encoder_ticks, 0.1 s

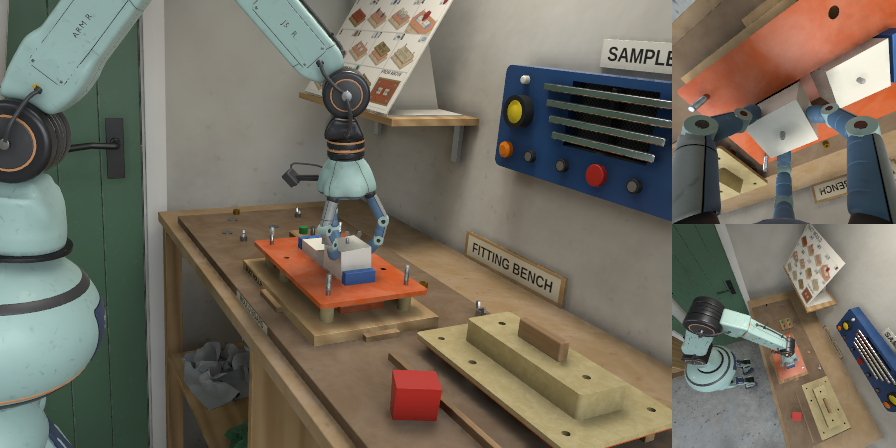R joints 19 22 107 6 40 -54, 455 -152 128, 8 0 -100, 86 50 7, 57, tips 0 -37 146, 30 18 146, -33 19 146. Torso joints 291. Base. Camera -24 -1074 475, 43 86 -29, 90 -43 6
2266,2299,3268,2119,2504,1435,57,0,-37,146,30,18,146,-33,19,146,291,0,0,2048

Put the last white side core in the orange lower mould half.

2266,2300,3273,2120,2497,1434,42,0,-15,139,7,3,136,-8,0,135,291,0,0,2048
